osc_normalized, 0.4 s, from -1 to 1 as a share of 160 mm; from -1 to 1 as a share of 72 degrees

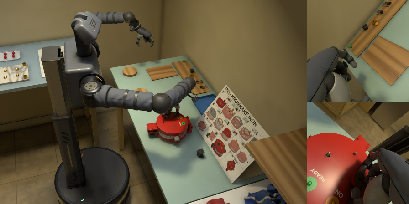R 477 -194 78, 0 0 -100, -98 -21 0, 17, tips 17 24 107, 17 70 108, 6 43 74, -10 40 66, -21 39 60. L 451 402 184, 0 0 -100, -98 18 0, 42, tips 15 -7 118, 15 -86 120, 7 -43 74, -10 -40 66, -21 -39 59. Base. Camera 67 -1402 1295, 19 73 -66, 98 -22 4

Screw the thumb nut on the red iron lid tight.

[0.000, 0.000, 0.000, 0.000, 0.000, 0.000, 0.78, 0.000, 0.032, -0.011, 0.005, -0.044, -0.009, 0.000, 0.000, 0.000, 0.000, 0.000, -0.006, -0.001, 0.006, -0.013, 0.000, 0.000, 0.000, 0.000, 0.000, 0.000, 0.12, 0.000, 0.000, 0.000, 0.000, 0.000, 0.000, 0.000, 0.000, 0.000, 0.000, 0.000, 0.000, 0.000, 0.000, 0.000, 0.000, 0.000, 0.000]
